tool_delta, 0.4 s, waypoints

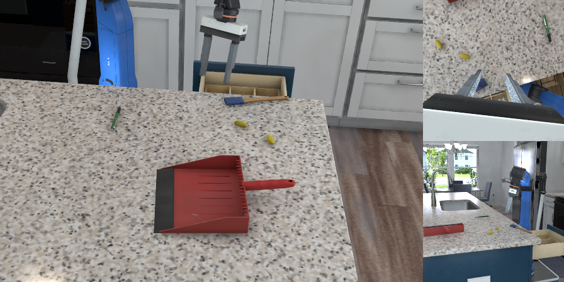R 48 827 1592, -13 96 -24, -88 -1 47, 69. Camera 1849, 3 56 83, 100 -5 0

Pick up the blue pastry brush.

R429426504487505543492
